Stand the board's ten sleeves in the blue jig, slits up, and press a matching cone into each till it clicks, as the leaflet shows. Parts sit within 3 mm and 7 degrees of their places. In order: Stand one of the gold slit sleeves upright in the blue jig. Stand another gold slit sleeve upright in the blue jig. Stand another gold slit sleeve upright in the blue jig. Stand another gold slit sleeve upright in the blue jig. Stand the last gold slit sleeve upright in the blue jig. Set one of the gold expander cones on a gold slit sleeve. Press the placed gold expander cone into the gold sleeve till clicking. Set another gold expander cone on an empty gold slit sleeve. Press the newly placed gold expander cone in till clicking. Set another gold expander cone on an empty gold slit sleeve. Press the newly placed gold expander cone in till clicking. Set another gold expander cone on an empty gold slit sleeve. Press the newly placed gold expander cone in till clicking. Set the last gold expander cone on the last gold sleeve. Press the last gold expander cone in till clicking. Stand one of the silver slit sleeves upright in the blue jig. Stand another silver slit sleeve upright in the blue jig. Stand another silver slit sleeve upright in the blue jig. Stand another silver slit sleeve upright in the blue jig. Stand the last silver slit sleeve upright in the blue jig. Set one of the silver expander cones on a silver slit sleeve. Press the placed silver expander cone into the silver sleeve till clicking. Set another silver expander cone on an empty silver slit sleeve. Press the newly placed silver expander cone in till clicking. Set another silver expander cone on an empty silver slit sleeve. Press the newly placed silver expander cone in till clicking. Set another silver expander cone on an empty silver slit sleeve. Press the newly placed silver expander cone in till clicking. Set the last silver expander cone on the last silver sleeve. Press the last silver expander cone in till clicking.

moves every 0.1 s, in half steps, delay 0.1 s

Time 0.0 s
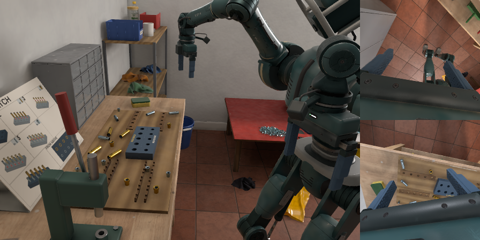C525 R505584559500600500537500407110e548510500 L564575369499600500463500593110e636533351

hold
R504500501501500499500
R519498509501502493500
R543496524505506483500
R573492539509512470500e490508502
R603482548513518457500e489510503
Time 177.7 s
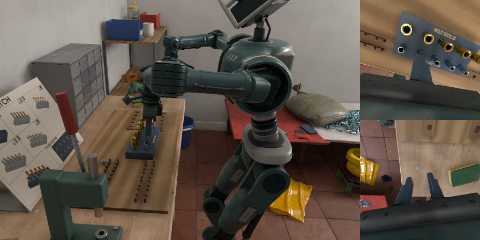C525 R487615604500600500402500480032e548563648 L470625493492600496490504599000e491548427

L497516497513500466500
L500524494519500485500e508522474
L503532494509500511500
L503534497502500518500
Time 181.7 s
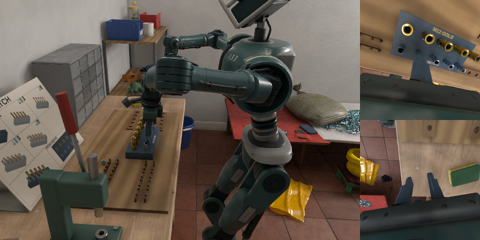C525 R488615603500600500402500480032e548563648 L471625493486599507490492599000e495544421

L496526496484498444500
L497524494530498445500
L498526490556498484500
L503526489550498528500
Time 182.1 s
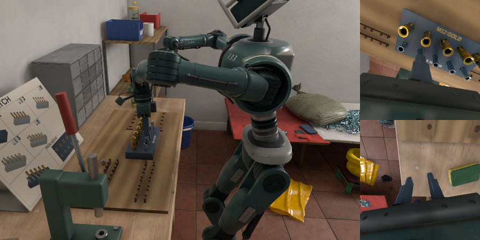C525 R487615604500600500402500480032e548563648 L470625493513599494490507599000e490547430

L507526493511498552500
L508526500470498549500
L503526500445498511500e455462606
L496526499445496470500
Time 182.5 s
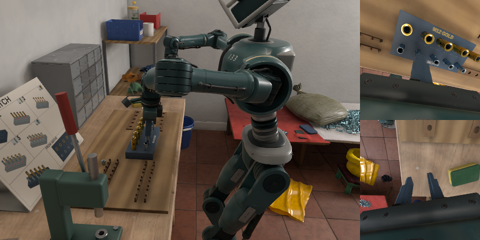C525 R488615604500600500402500480032e548563648 L471625493486599506491492599000e495545421

L496526496484498444500
L497522494524498446500
L500524492531498485500
L503528491515500525500
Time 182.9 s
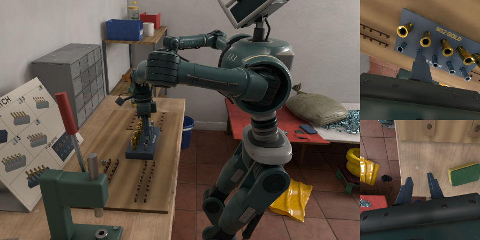C525 R487615604500600500402500480032e548563648 L470625493516599497490505599000e490548428

L504528493502500530500
hold
hold
L500526494
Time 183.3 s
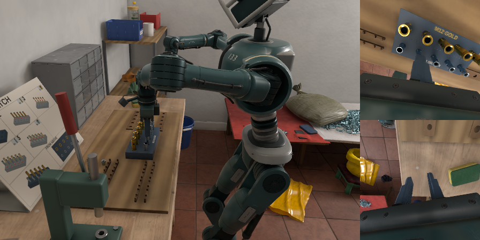C525 R488615604500600500402500480032e548563648 L470626493499600501490499599000e492546425

L500520494
L498496493
L491468489
L467452477500504500500
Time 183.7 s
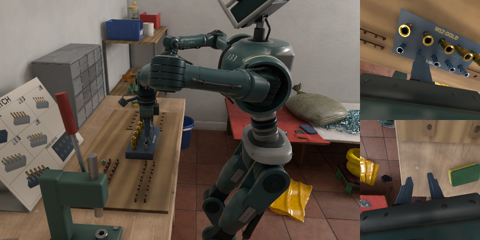C525 R487615604500600500402500480032e548563648 L470625492500600500490500599000e492546425

L438456461499506501530e512486484
L411486443500508500500e505502489
L393514435500512500500
L392536431500512500500
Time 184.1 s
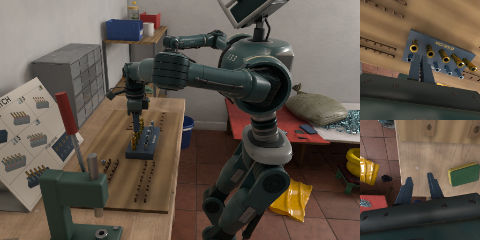C525 R487615604500600500402500480032e548563648 L458618485500600500493500600008e494544422

L393546432500512503500
L398556436500512503500
L409560445500510503500
L440550462
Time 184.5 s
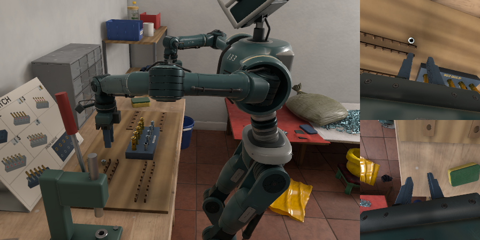C525 R487615604500600500402500480032e548563648 L437626471501600500502500600030e491553424

L471534481499502501500
L490516496
L497506500
hold
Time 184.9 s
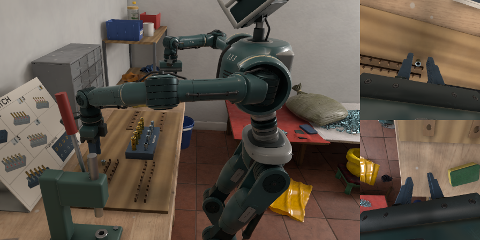C525 R487615604500600500402500480032e548563648 L428634466500600500504500600030e489559427

hold
L516506501
L530512501
L534520499
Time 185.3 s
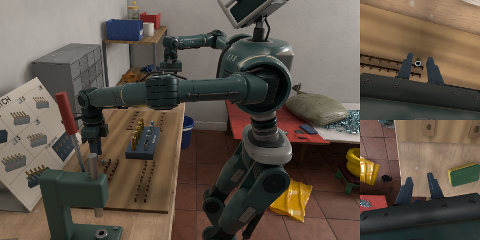C525 R487615604500600500402500480032e548563648 L431635466500600500504500600030e490559425

L523524499
L514522500e501502496
L504516501500500500470
hold
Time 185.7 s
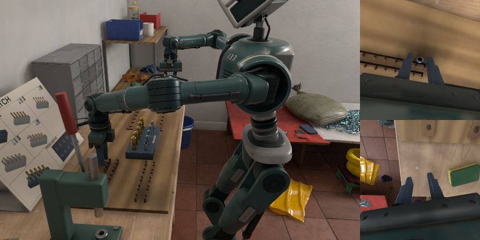C525 R487615604500600500402500480032e548562648 L434639466500600500504500600030e491559423

L500504500
hold
hold
hold
L500496500
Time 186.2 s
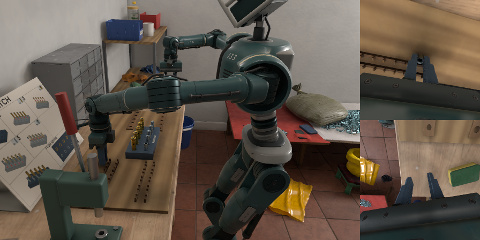C525 R487615604500600500402500480032e548562648 L434640466500600500504500600014e491559423

L500482500
L503460503503502500500
L519426509507506498500
L539398520513512495500
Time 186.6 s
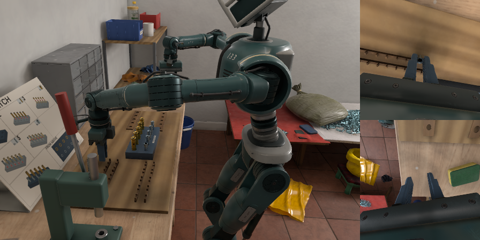C525 R487615604500600500402500480032e548562648 L436632467500600502506498600014e492556421

L565392534518518495500
L586410546522522494500e538462456
L601440554522522494500
L606474556521520495500
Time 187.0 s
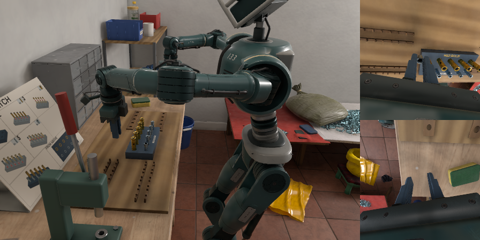C525 R487615604500600500402500480032e548563648 L452613475504599516520484597014e500548412

L590520547520518497500
L568556536517514497500
L536562520511508497500
L514546508
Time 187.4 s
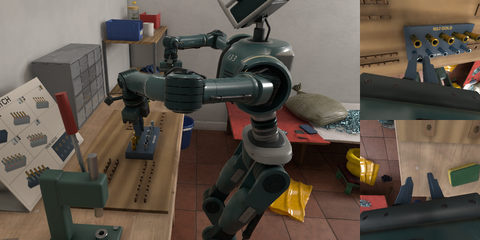C525 R487615604500600500402500480032e548563648 L466619482508597525528474592014e503552407

L504522501
L500508500
hold
hold
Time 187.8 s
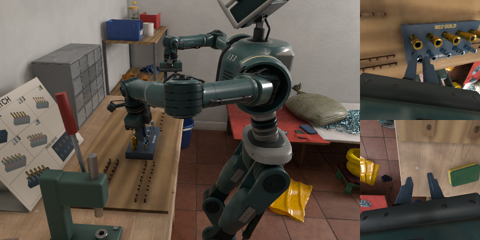C525 R487615604500600500402500480032e548563648 L467623483508596526529473592014e502555407

L513506495514510497500
L524510489524518495500
L519512488521514495500
L507508496e508504491
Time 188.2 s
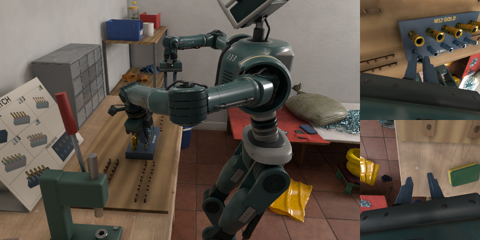C525 R487615603500600500402500480032e548563648 L470625481513592536536462585014e506559402

L500506500500500500500
L499502499494500503500
L500502497483500506500
L499500499471500511500
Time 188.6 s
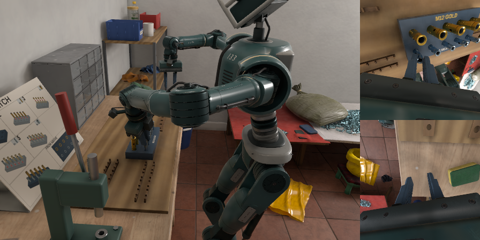C525 R487615604500600500402500480032e548563648 L470626481511594532536466587014e505557403

L500500503461500515500
L500500503459500517500
L501502501465500514500
L501502501475500509500
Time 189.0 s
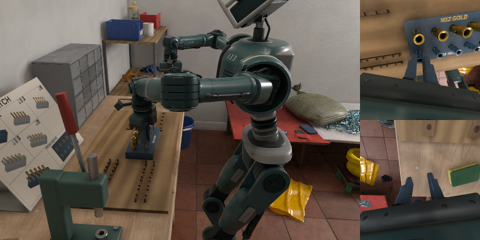C525 R487615604500600500402500480032e548563648 L470626481502600509538491592014e500552410

L501506501487500505500
L500508500
hold
hold
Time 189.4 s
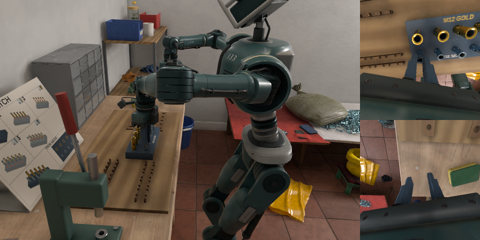C525 R487615604500600500402500480032e548563648 L470627481498600501538500592014e497550414

hold
L500500500500500500510
L500500500500500500509
hold
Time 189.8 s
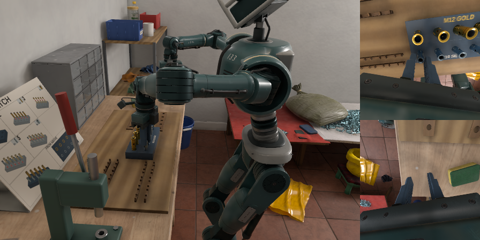C525 R487615604500600500402500480032e548563648 L470627481499600501538500592023e497550414

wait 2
L500492500
L500484500
L500484500499500499500
L501490501497500497477
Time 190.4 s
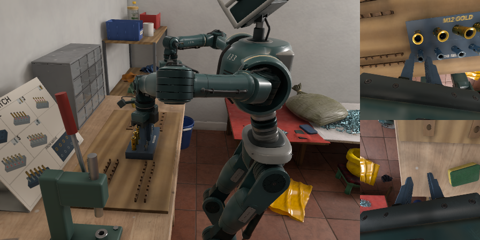C525 R487615604500600500402500480032e548563648 L470626481498600501538500592023e498549414

hold
hold
hold
hold
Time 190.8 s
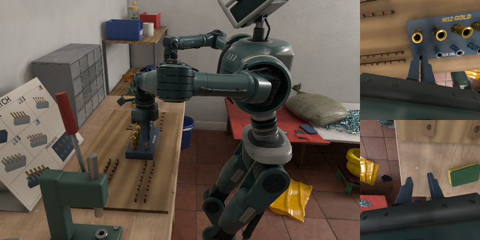C525 R487615604500600500402500480032e548563648 L470624482500600500538500592001e497549415

hold
hold
L499506499
L499512499e499502501
L500520500e497502503
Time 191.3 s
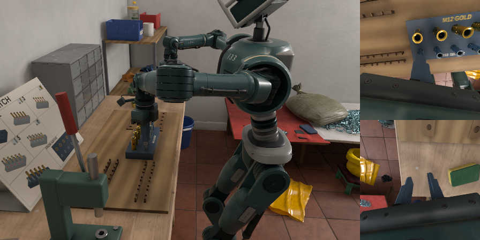C525 R487615604500600500402500480032e548563648 L470625481500600500538500592000e497549415

L501524501
L501530499
L501534499500500497500
L501536499
